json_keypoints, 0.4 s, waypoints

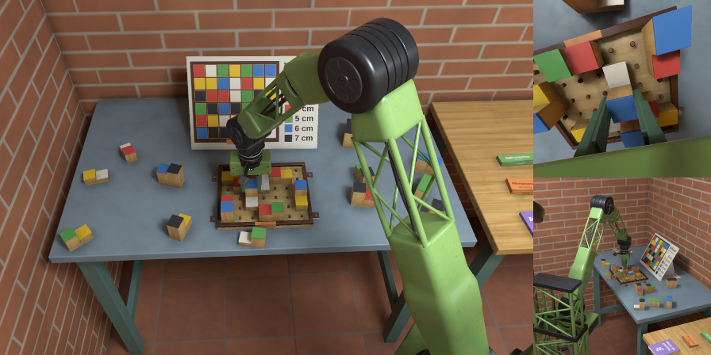R 741 -107 61, -1 0 -100, 74 67 0, 34. Base. Camera 173 525 1074, 42 -52 -75, -77 -63 1
{"arm": {"points": [742.0, -107.4, 180.8, 721.1, -125.3, 60.9, 761.2, -89.2, 60.6]}, "base": [0.0, 0.0, 0.000]}

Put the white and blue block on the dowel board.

{"arm": {"points": [741.7, -107.5, 170.1, 733.4, -114.2, 50.2, 748.4, -100.7, 50.1]}}
